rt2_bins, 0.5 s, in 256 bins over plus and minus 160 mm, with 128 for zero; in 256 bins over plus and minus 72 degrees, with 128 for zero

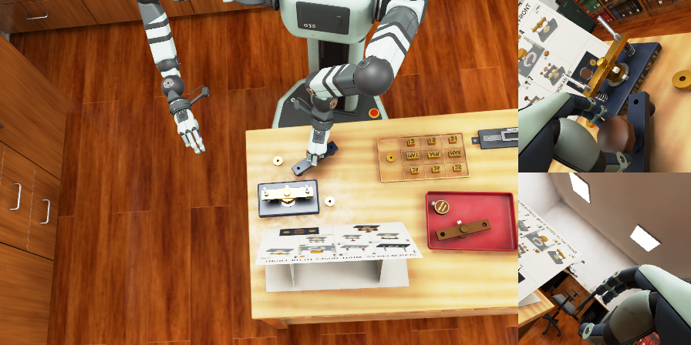R 501 -290 197, 58 47 -67, 61 29 74, 38, tips 12 14 104, 20 65 105, 5 65 105, -8 34 56. L 413 29 84, 0 0 -100, -100 -1 0, 43, tips 12 -11 104, 20 -67 105, 5 -67 105, -9 -34 51. Base. Camera 981 174 1637, -29 -18 -94, -23 97 -11

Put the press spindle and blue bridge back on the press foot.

0 128 128 128 128 128 128 135 128 128 128 128 128 128 128 128 128 128 128 128 140 124 166 128 128 114 166 128 128 128 128 128 128 128 128 128 128 126 125 128 128 128
